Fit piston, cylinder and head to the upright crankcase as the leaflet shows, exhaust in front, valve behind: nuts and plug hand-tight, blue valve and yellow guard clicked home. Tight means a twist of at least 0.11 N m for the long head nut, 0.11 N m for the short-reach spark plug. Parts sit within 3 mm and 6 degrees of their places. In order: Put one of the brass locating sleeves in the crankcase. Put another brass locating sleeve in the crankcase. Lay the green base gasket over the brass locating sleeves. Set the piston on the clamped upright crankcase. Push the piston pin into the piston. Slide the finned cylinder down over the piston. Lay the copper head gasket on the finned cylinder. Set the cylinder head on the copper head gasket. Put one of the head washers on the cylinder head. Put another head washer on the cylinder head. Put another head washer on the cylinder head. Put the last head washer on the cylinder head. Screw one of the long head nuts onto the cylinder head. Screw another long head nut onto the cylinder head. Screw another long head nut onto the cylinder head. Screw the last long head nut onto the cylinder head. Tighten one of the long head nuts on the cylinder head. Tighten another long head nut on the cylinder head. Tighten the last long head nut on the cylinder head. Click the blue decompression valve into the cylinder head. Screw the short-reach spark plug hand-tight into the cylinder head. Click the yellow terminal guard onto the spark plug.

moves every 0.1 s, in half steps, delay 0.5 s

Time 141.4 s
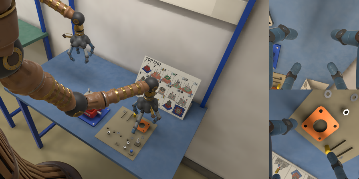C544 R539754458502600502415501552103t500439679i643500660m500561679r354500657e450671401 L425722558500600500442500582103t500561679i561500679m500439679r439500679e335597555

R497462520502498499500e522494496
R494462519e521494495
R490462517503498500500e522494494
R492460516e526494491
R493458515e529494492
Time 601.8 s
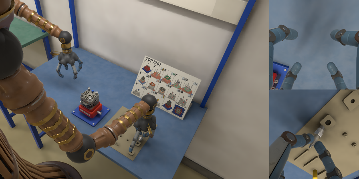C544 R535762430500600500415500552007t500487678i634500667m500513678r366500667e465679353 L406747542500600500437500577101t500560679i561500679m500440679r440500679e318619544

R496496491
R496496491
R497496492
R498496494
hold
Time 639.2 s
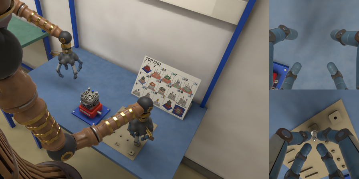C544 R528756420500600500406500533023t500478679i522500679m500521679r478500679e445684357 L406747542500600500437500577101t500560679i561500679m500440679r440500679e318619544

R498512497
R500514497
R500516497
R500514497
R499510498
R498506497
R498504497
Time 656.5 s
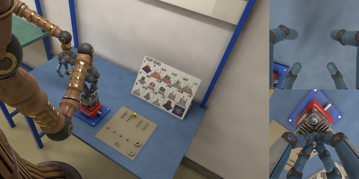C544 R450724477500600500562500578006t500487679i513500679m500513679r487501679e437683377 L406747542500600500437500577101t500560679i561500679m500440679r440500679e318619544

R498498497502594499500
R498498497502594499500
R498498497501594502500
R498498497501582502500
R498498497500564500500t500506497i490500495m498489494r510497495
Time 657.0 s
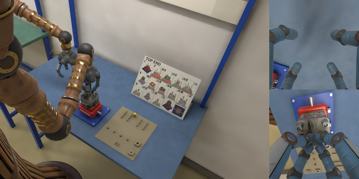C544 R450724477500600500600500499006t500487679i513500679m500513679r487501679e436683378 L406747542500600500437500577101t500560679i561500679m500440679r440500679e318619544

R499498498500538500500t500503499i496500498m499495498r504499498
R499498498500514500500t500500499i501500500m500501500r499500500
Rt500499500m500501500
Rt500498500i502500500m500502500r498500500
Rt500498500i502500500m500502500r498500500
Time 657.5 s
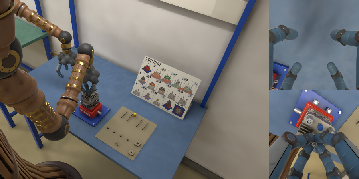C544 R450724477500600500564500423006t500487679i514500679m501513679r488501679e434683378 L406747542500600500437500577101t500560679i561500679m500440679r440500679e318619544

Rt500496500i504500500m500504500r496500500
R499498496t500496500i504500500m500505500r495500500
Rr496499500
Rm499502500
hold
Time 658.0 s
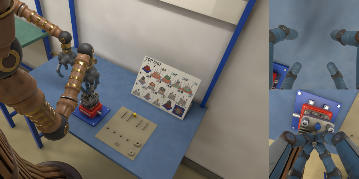C544 R450724477500600500550500413010t500485679i516500679m501515680r486501679e434683378 L406747542500600500437500577101t500560679i561500679m500440679r440500679e318619544

R500498497500472500500
R500498497500434500500
R500498497502412499500
R500500497502406499500
R499500496500406500500e517496503
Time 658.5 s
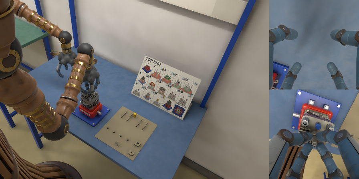C544 R450724477500600500550500413019t500481679i520500679m500520679r481500679e434683378 L406747542500600500437500577101t500560679i561500679m500440679r440500679e318619544

R500498497500408500500
R500498497500408500500
R499498498500406500500
R500498497500406500500
R500498497500406500500
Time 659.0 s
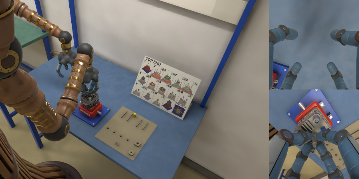C544 R450724477500600500594500465019t500481679i520500679m500520679r481500679e434683377 L406747542500600500437500577101t500560679i561500679m500440679r440500679e318619544

R499498496500406500500
R499500496500406500500
R500500497500406500500
R500498497500404500500
R499498496500402500500
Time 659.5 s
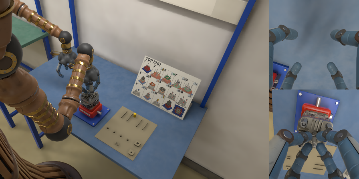C544 R450724477500600500586500552019t500481679i520500679m500520679r481500679e437683377 L406747542500600500437500577101t500560679i561500679m500440679r440500679e319619544

R500498497500402500500
R499498498500402500500
R499500496502402499500
R499500496502404499500
R499498496500404500500
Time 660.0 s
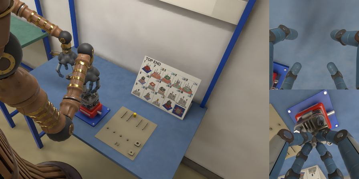C544 R450724477500600500511500599019t500481679i520500679m500520679r481500679e439682377 L406747542500600500437500577101t500560679i561500679m500440679r440500679e319619544

R500498497499402498500
R500498497502402499500
R500498497500402500500e526496501
R499498496500402500500
R499500496500402500500
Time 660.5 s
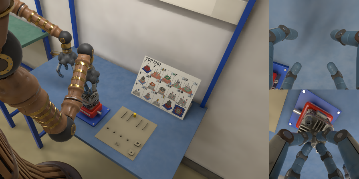C544 R450724477500600500427499568019t500481679i520500679m500520679r481500679e441682376 L406747542500600500437500577101t500560679i561500679m500440679r440500679e319619544

R500498497500402500500
R500498497502402499500
R499498496500410500500
R499498496500424500500
R500498497500454500500
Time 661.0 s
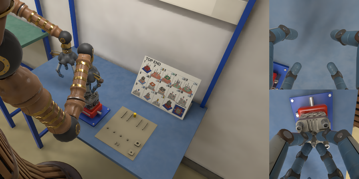C544 R450724477500600500402500480019t500481679i520500679m500520679r481500679e446681376 L406747542500600500437500577101t500560679i561500679m500440679r440500679e318619544

R500500497501484502500
hold
hold
Rt500503500i497500500m500497500r503500500
Rt500505500i494500500m500494500r505500500
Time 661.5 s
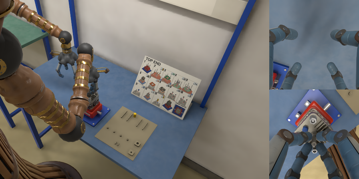C544 R450724477500600500447500415019t500481679i520500679m500520679r481500679e451680376 L406747542500600500437500577101t500560679i561500679m500440679r440500679e318619544

Rt500505500r506500500
R499498496t500505499i494500499m500493499r506500499
Rt500506499i494500499m500493499r506500499
Rt500501499i499500499m500496499r501500499
Rt500503498i495500497m500495497r505500497
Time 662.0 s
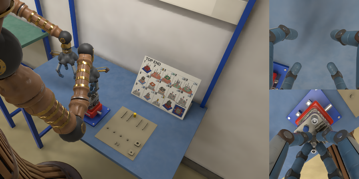C544 R450724477499600500450500414018t500481679i520500679m500519679r481500679e452680376 L406747542500600500437500577101t500560679i561500679m500440679r440500679e318619544

Rt500507496i490500494m500490494r510500494
R500500497500502500500t500508496i488500494m500489493r512500494
R500498497500524500500t500508496i489500494r511500494
R499498496500552500500
R499498496500576500500
R499498496500590500500
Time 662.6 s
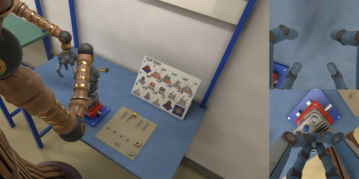C544 R450724477499600500450500414008t500486680i514500680m500513680r486500680e452680375 L406747542500600500437500577101t500560679i561500679m500440679r440500679e318619544

R499498496499596498500
R499498496499598498500
R499498496500598500500
R499498496500598500500
R499498496500598500500
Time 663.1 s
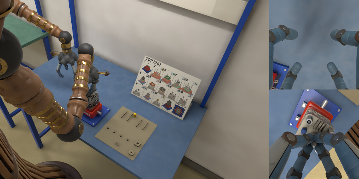C544 R450724477499600500428500430006t500487679i513500679m500512679r487500679e449681376 L406747542500600500437500577101t500560679i561500679m500440679r440500679e318619544

R499498496500600500500
R498498494500600500500
R498498494500598500500
R499498496500598500500
R499498496500598500500
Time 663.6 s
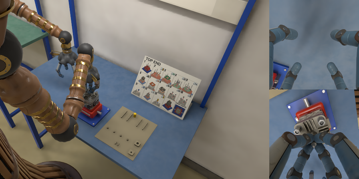C544 R450724477500600500403500525006t500487679i513500679m500512679r487500679e443682376 L406747542500600500437500577101t500560679i561500679m500440679r440500679e318619544

R498498494500596500500
R498498494501594502500
R498498497501594502500
R498498497500594500500r510497494
R499498496500594500500
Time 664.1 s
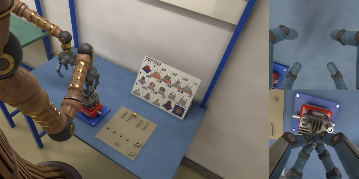C544 R450724477500600500455500589006t500487679i513500679m500513679r487500679e440682377 L406747542500600500437500577101t500560679i561500679m500440679r440500679e318619544

R498498497500594500500
R498498497500594500500
R499498496501594502500
R499496496501594502500
R498496497500594500500
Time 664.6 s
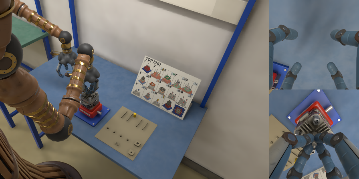C544 R450724477500600500552500586006t500487679i513500679m500513679r487501679e437683377 L406747542500600500437500577101t500560679i561500679m500440679r440500679e318619544

R498498497500594500500t500507496m498488493
R498498497500594500500
R498496497500594500500
R498496497502590499500
R498496497502576499500
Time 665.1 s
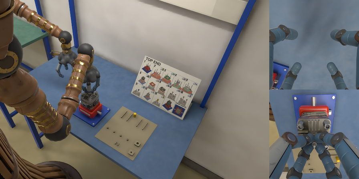C544 R450724477500600500599500512006t500487679i513500679m500513679r487500678e436683377 L406747542500600500437500577101t500560679i561500679m500440679r440500679e318619544

R498496497500558500500t500506497i492501496m499492496r507499497
R498496497501532502500t500502499i497500499m500497499r502500499
Rt500499500i501500500m500501500r499500500
R499498496500500500500t500499500
Rt500498499i502500499m500502499r498500499
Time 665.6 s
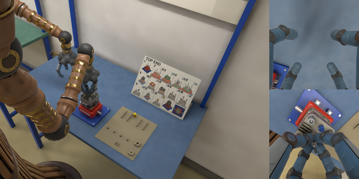C544 R450725477500600500577500436006t500487679i513500679m500513679r487500678e434683378 L406747542500600500437500577101t500560679i561500679m500440679r440500679e318619544

Rt500498499i502500499m500502499r497500499
Rt500495500i505500500m500506500r495500500
Rt500496500i504500500
hold
hold
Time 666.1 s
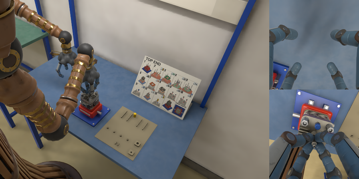C544 R450724477500600500549500413009t500485679i515500680m500514679r486500679e433683378 L406747542500600500437500577101t500560679i561500679m500440679r440500679e318619544

R499498498500494500500r499500500
R499498498500460500500
R499498496502424499500
R499498496502410499500e513498501
R500498497500408500500
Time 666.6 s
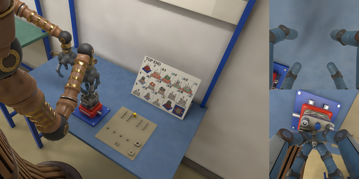C544 R450724477500600500550500413020t500480679i520500679m501520679r481500679e434683378 L406747542500600500437500577101t500560679i561500679m500440679r440500679e318619544

R502500496500406500500
R500500497500406500500
R500498497500406500500
R500498497500406500500
R498498497500408500500
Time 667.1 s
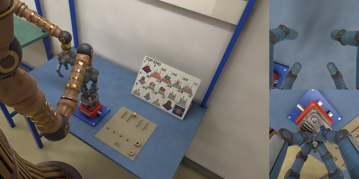C544 R450724477500600500588500453020t500480679i520500679m501520679r481500679e435683377 L406747542500600500437500577101t500560679i561500679m500440679r440500679e318619544

R498498497500408500500
R500498497500406500500
R500498497500406500500
R500498497500404500500
R500500497500402500500
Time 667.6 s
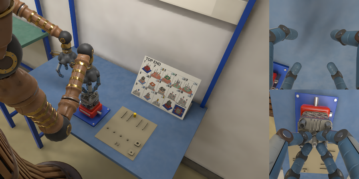C544 R450724477500600500591500541020t500480679i520500679m501520679r481500679e436683377 L406747542500600500437500577101t500560679i561500679m500440679r440500679e319619544

R500500497500402500500
R498498497500402500500
R499498496502404499500
R499498496502404499500
R499500496499402498500e522496504
